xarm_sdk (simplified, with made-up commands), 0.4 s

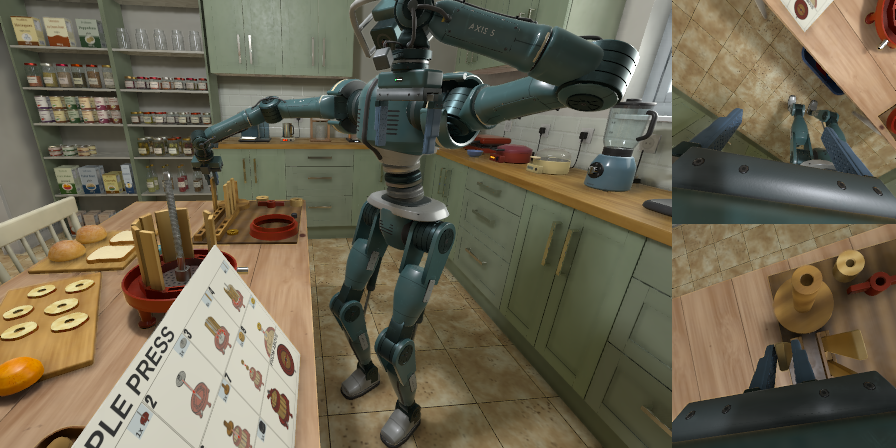R 416 -684 155, -25 -38 -89, -83 55 0, 22. L 329 307 420, 0 0 -100, 0 -100 0, 110. Base. Camera 791 734 490, -55 -76 -35, -81 58 2
right.set_servo_cartesian([416.5, -684.3, 155.3, -179.7, -27.1, -123.6])
right.set_gripper_position(166)
left.set_servo_cartesian([328.6, 306.6, 419.7, 180.0, 0.0, 0.0])
left.set_gripper_position(850)
base.move(0.0, 0.0, 0.0)

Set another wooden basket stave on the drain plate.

right.set_gripper_position(0)
base.move(0.1, 0.1, 0.0)
